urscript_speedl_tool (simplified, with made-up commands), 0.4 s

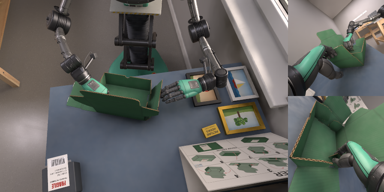R -186 772 310, 2 97 -23, 84 -14 -52, 0, tips 15 42 124, 20 54 126, 5 53 125, -13 52 119, -28 50 109. L 102 707 316, -66 73 -14, 70 68 24, 64, tips 15 -7 124, 21 -85 125, 4 -87 125, -13 -87 121, -28 -89 109. Base. Camera 1626, 0 92 40, 100 0 0

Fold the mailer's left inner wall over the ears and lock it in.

right: speedl(in_tool([0.000, 0.000, 0.000, 0.00, 0.00, 0.00]), a=5)
right: rq_move(255)
right: set_thumb([0.000, 0.000, 0.000])
right: set_index([0.000, 0.000, 0.000])
right: set_middle([0.000, 0.000, 0.000])
right: set_ring([0.000, 0.000, 0.000])
right: set_little([0.000, 0.000, 0.000])
left: speedl(in_tool([0.083, -0.028, 0.014, 0.04, -0.10, -0.67]), a=5)
left: rq_move(72)
left: set_thumb([0.000, 0.004, 0.000])
left: set_index([-0.001, -0.009, 0.000])
left: set_middle([0.000, -0.005, 0.000])
left: set_ring([0.000, -0.004, 0.000])
left: set_little([-0.001, -0.007, 0.000])
set_base([0.000, 0.000, 0.000])
